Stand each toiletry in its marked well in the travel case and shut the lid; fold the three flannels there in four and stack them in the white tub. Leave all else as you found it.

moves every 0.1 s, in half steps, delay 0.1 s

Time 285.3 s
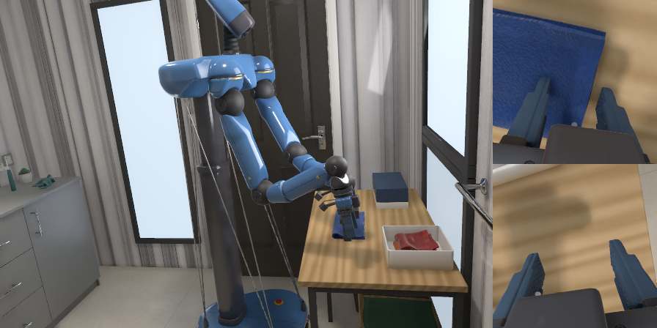C515 R573649560517598489466495406068e502621608 L580677610504599513472514405049e542603672

L503500507
L502500506504500499493
L502500506
L501500504502500499493
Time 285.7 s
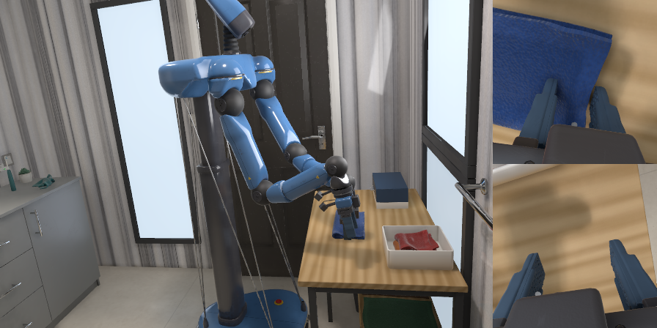C515 R573649560517598489466495406068e502621608 L581677611505599516472516405035e542602671

L500500506504500499500
L500500506504500499496
L502500506504500500493
L502500506
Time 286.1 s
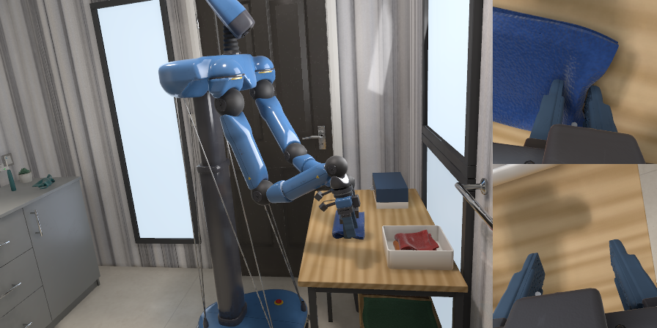C515 R573649560517598489466495406068e502621608 L581676612506598518472519406024e542602671

L502500506502500499493
L502500506
L500500506500500500495
L502500506
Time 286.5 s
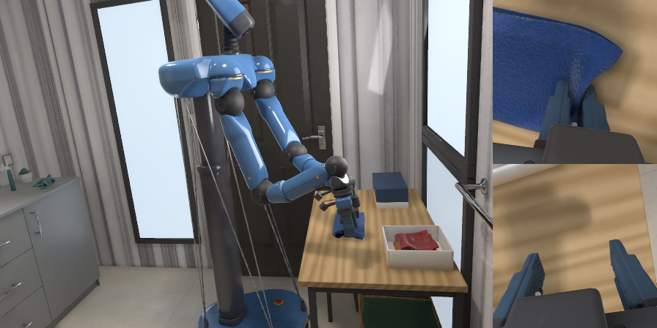C515 R573649560517598489466495406068e502621608 L581676613506598520472520406014e542602671

L501502502500500500497
hold
L500502500500500500497
hold
hold
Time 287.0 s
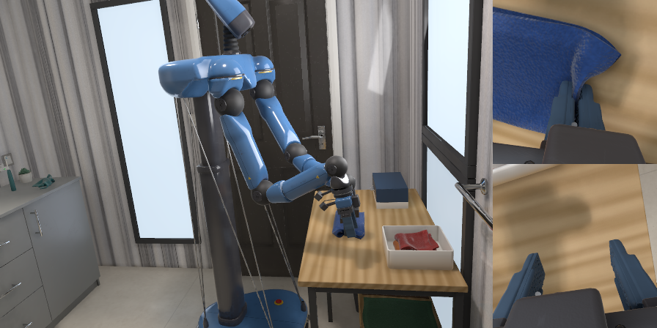C515 R573649560517598489466495406068e502621608 L582676614506598520472520406008e542602672

L501494502498500501500
L501484504496500501500
L503472507490500502500
L504462511486500503500
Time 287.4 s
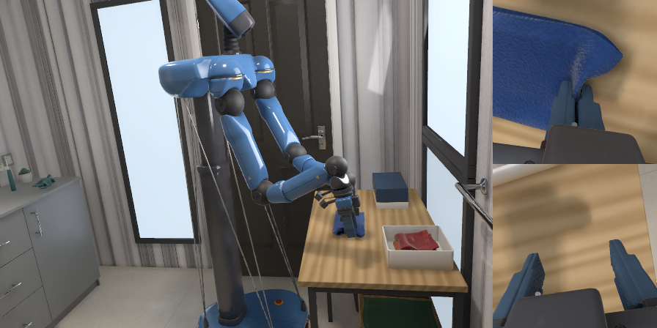C515 R573649560517598489466495406068e502621608 L582674614505598517472518406007e542604673

L505458524485500506500
L507456531481500505500
L510458537479500506500
L513462540479500508500
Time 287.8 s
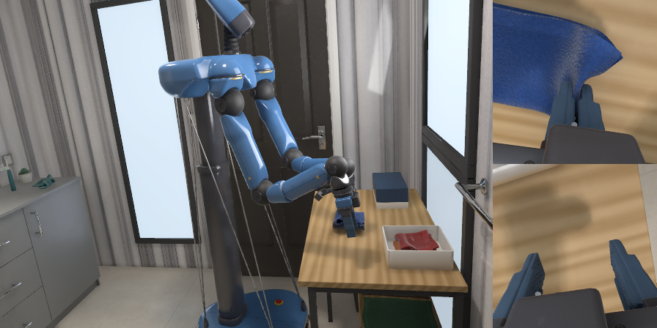C515 R573649560517598489466495406068e502621608 L583664620502600503472504404007e540611683

L515468546478500508500
L515476552477500507500
L514482555477500507500
L514488555477500507500
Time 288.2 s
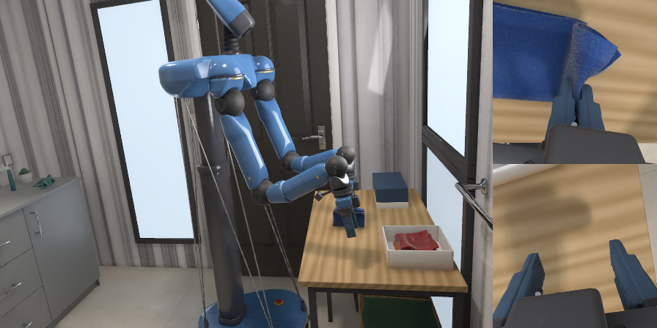C515 R573649560517598489466495406068e502621608 L587658630496599486472486405007e539617696

L517500556477500507500
L516512554477500507500
L514518550477500507500
L513522546478500508500
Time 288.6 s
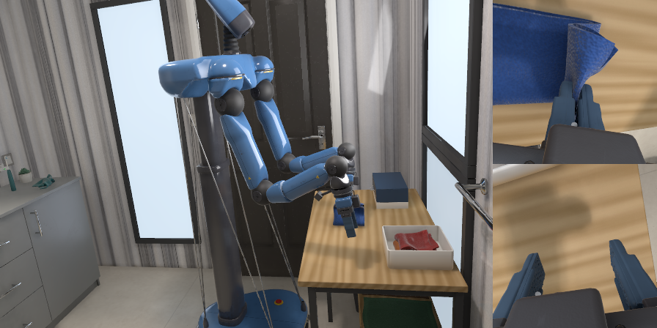C515 R573649560517598489466495406068e502621608 L590659642491595469473468409007e535622708

L511524541477498507497
L509526535477498507500
L509526529477500507500
L508524527479500506500
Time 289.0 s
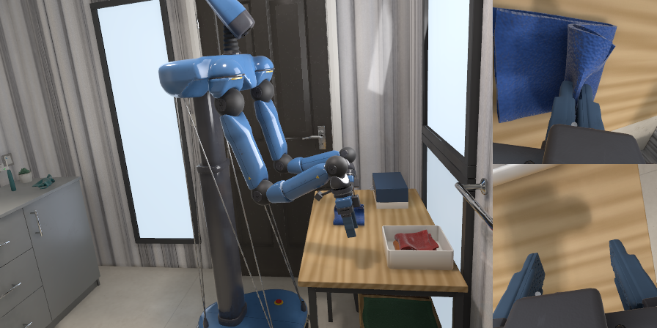C515 R573649560517598489466495406068e502621608 L593664651486587453476451416007e532624716

L507520523481500505500
L505518519484500504500
L503514514489500504500
L502508510493500503500
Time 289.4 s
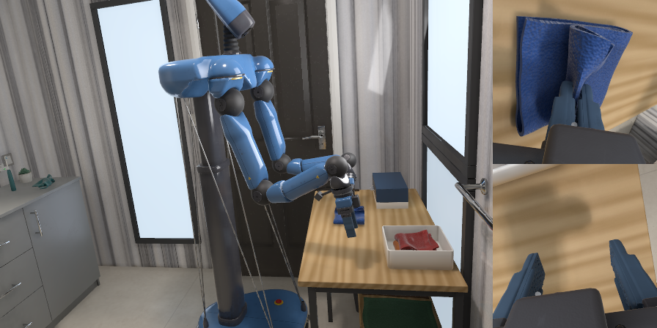C515 R573649560517598489466495406068e502621608 L594669656483579442478439424007e530624720

hold
L500502500498500501500
hold
hold
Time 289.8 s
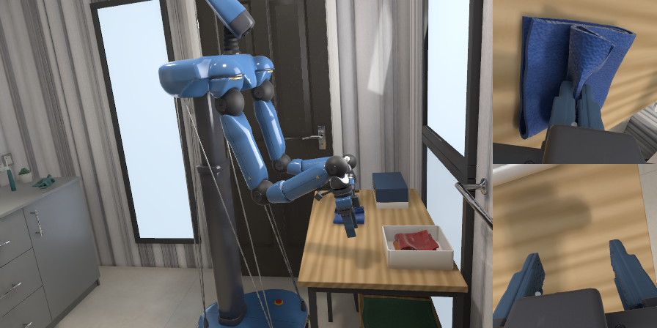C515 R573649560517598489466495406068e502621608 L594670657482578440478437425007e530624720

L501500504496500501500
L503504507
L502508510494500500500
L501510508492500501500
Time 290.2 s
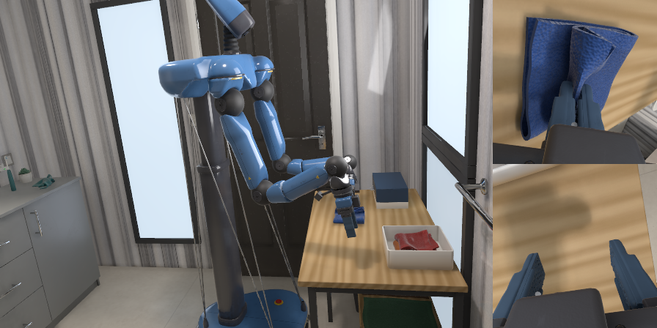C515 R573649560517598489466495406068e502621608 L595670658482577438479436426007e530624720

L500508506494500502500
L502506506496500501500
hold
hold
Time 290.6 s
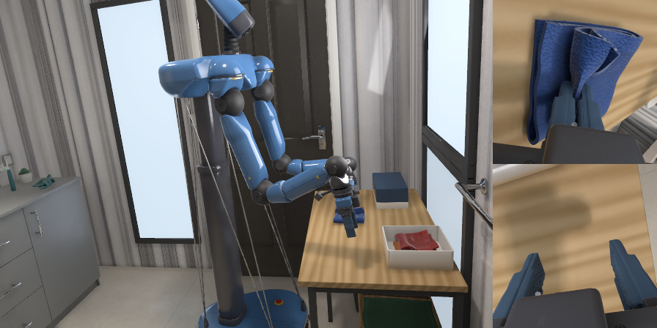C515 R573649560517598489466495406068e502621608 L595672659481574436479433429007e530624721

hold
L499498498500500500509
L498496494500500500518
L497494493
L497492493500500500527
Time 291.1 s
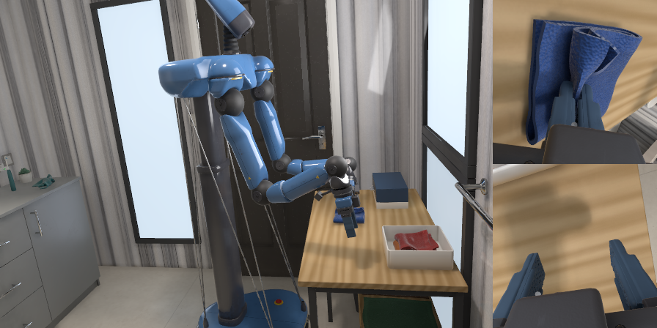C515 R573649560517598489466495406068e502621608 L595672659481574436479433429007e530624721

L497492493
L497492493500500500513
L497492493
L498492494500500500509
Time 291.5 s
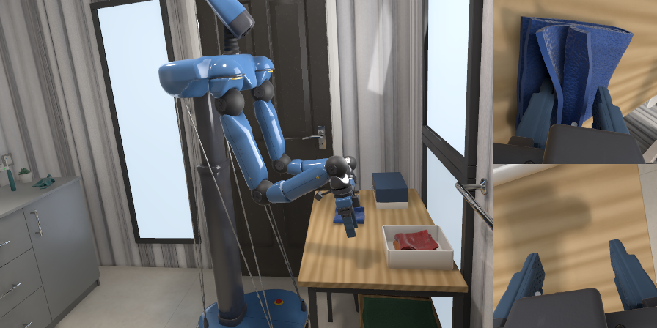C515 R573649560517598489466495406068e502621608 L594670657481575436479433428043e530624721

L498494494
L497494493
hold
hold
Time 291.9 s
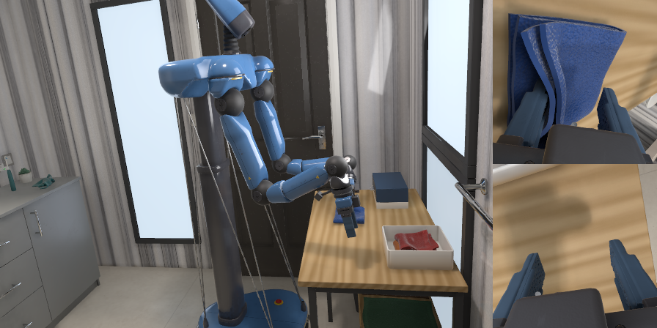C515 R573649560517598489466495406068e502621608 L594669656481575436479433428052e530624720

hold
hold
L502498506
L503496509
L504496516
